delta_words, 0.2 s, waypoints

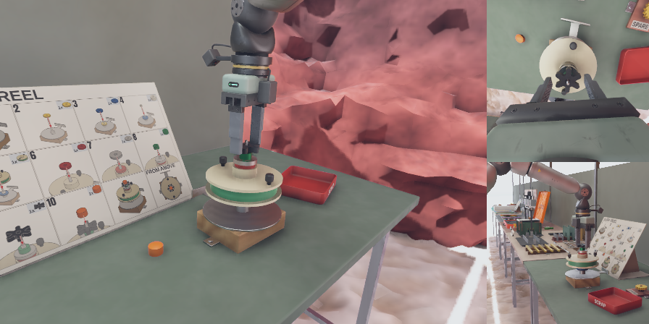R 14 154 557, 0 100 -1, 48 1 88, 64. Camera 333, 2 32 95, 100 -6 0

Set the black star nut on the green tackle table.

R right 0 cw 10
